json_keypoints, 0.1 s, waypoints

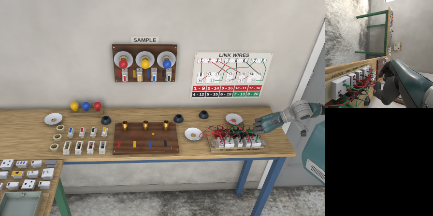R 406 -22 998, 70 11 -70, -15 99 0, 4, tips 18 33 106, 18 61 108, 6 44 74, -10 40 66, -21 39 59. Base. Camera -211 902 1916, 66 -42 -63, -51 -86 3
{"arm": {"points": [321.4, -34.4, 1082.0, 407.5, -33.6, 997.6, 403.8, -9.6, 997.5], "thumb": [17.7, 33.3, 106.4], "index": [18.2, 61.4, 107.7], "middle": [6.3, 43.5, 73.8], "ring": [-9.9, 40.3, 66.0], "little": [-21.3, 38.7, 59.2]}, "base": [0.0, 0.0, 0.000]}

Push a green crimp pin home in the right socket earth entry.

{"arm": {"points": [312.6, -31.0, 1078.6, 407.1, -28.0, 1003.7, 403.0, -3.7, 1003.5], "thumb": [17.6, 32.9, 106.5], "index": [18.1, 61.2, 107.7], "middle": [6.3, 43.6, 74.0], "ring": [-10.0, 40.5, 65.2], "little": [-21.0, 38.8, 59.3]}, "base": [0.2, 0.3, 0.000]}
